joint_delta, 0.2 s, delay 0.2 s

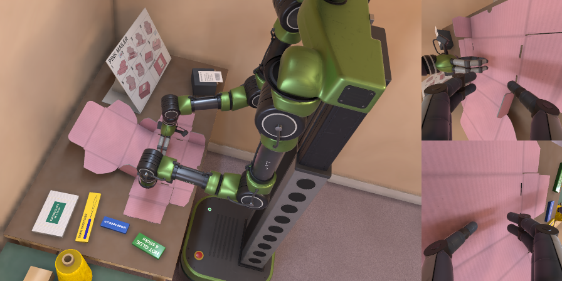R joints -19 -2 84 -6 -83 -69, 416 -38 36, 1 56 -83, 1 83 56, 51, tips 0 -33 145, 12 34 147, -12 34 147. L joints -2 -9 101 6 -87 -90, 415 97 118, 4 -72 -69, 8 69 -71, 54, tips 0 36 146, 12 -35 146, -12 -35 146. Torso joints 762. Base. Camera 213 877 1372, 1 -62 -79, -97 -20 14

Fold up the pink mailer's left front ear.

R505502477508523494531t500469500i500500501m500500501 L455394559348494563499t500500500i500500500m500500500 T499 B500500500
